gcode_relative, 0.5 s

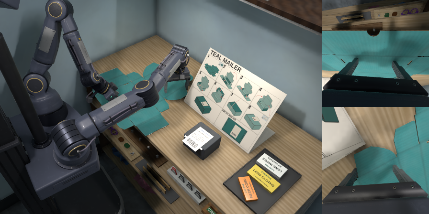R 659 -62 29, -4 1 -100, -94 34 5, 101. L 385 41 18, 55 -6 -83, 11 99 0, 100. Base. Camera -42 -977 1043, 39 59 -71, 83 -56 -1

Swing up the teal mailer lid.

T1 G91 G1 X-24.9 Y-3.7 Z53.1 A7.8 B1.5 C1.8 S100.3
T2 G91 G1 X0.3 Y-0.1 Z-0.2 A0.0 B0.0 C0.0 S100.0
